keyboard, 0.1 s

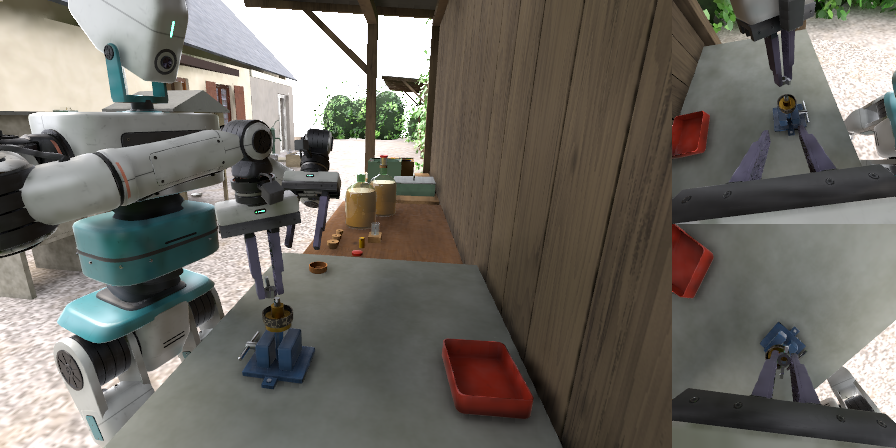R -119 290 581, 6 100 8, -92 9 -37, 22. L -73 260 740, -12 79 -61, -98 0 19, 52. Base. Camera 473, 0 28 96, 100 0 0

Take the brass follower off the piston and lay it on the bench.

R> a5 f6 s18 i3 l2 x22 L> a8 f2 s21 q2
